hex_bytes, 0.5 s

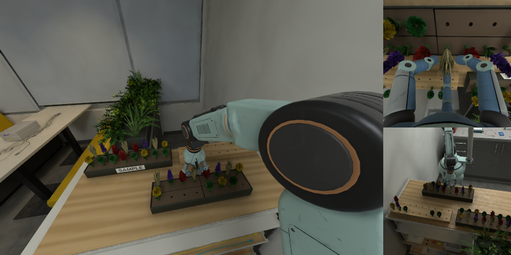R 12 501 409, 1 99 11, -94 -3 33, 39, tips 0 -28 146, 24 14 147, -24 13 146. Base. Camera 660, 0 54 84, 100 0 0

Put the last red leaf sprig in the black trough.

7617BB665800800800AB38007D37FE82481A8017D88197FF800800800
